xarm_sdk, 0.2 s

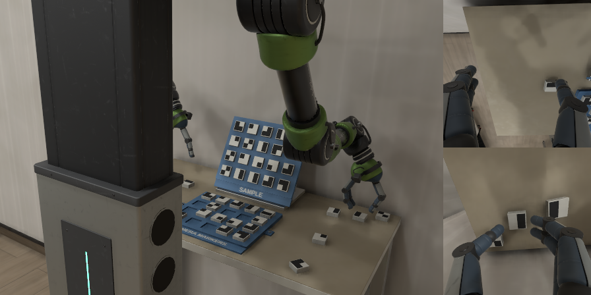R 639 -285 46, 0 0 -100, 1 100 0, 43, tips 0 -30 145, 12 30 146, -12 29 147. L 614 400 98, -1 0 -100, -13 -99 0, 126, tips 0 75 145, 12 -74 147, -12 -74 147. Base. Camera -629 -540 632, 81 49 -32, 52 -85 3
right.set_servo_cartesian([638.9, -285.1, 46.2, -179.9, 0.1, 179.2])
right.set_gripper_position(290)
right.move_thumb(0.0, -30.4, 145.1)
right.move_index(11.5, 30.0, 146.2)
right.move_middle(-11.5, 29.4, 146.6)
left.set_servo_cartesian([613.8, 399.9, 97.9, 179.8, 0.4, -7.3])
left.set_gripper_position(850)
left.move_thumb(0.0, 75.2, 145.4)
left.move_index(11.5, -74.1, 146.5)
left.move_middle(-11.5, -74.1, 146.5)
base.move(0.0, 0.0, 0.0)

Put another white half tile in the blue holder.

right.set_servo_cartesian([640.1, -284.6, 30.4, -179.9, 0.1, 179.2])
right.set_gripper_position(292)
right.move_thumb(0.0, -30.5, 145.0)
right.move_index(11.5, 30.1, 146.2)
right.move_middle(-11.5, 29.4, 146.4)
left.set_servo_cartesian([614.0, 400.0, 97.8, 179.8, 0.4, -7.3])
base.move(-0.2, 0.0, 0.0)
